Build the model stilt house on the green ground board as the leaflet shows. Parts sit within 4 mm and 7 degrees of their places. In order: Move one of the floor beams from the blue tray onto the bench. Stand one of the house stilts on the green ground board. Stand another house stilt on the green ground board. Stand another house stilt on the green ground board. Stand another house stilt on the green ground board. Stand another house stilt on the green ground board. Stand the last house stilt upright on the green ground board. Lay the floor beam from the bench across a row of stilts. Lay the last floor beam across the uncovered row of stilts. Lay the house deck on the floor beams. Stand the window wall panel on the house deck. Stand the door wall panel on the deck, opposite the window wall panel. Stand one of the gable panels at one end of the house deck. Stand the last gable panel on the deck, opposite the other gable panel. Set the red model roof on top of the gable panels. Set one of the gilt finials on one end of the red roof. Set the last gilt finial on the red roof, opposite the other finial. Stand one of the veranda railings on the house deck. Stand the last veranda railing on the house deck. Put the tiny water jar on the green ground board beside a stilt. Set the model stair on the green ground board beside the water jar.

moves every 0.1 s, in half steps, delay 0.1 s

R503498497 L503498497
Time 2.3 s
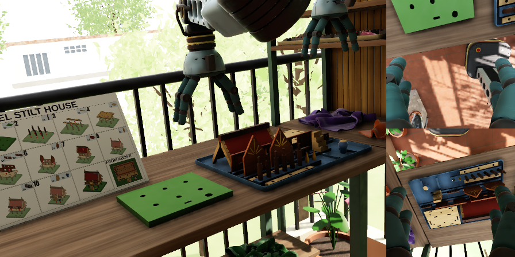C514 R586520498500600500406500465112t519434631i519566631m481566631r481434631e662473502 L503544447500600500594500535112t519566631i519434631m481434631r481566631e524493373

B500503499
B502509497
R502500499 B504518495
B505528492
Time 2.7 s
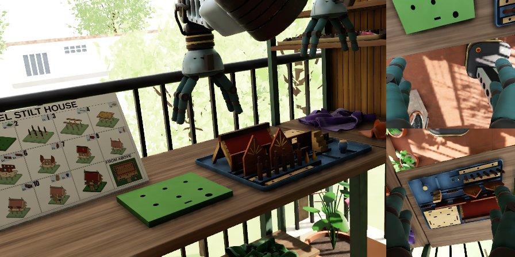C514 R585520498500600500406500466112t519434631i519566631m481566631r481434631e661473502 L502543447500600500594500534112t519566631i519434631m481434631r481566631e522493373

B507537490
B509544488
B510549486
B510553484
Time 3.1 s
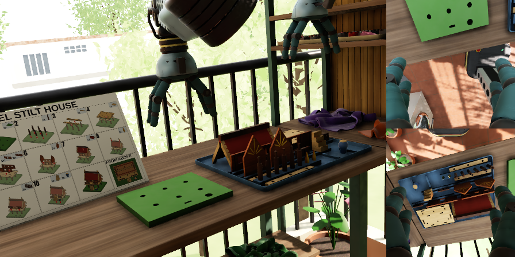C514 R571520497500600500405500469112t519434631i519566631m481566631r481434631e649473499 L486544448500600500595500531112t519566631i519434631m481434631r481566631e506493374

B511555484
B511556484
L503498500 B511556484
B511554484
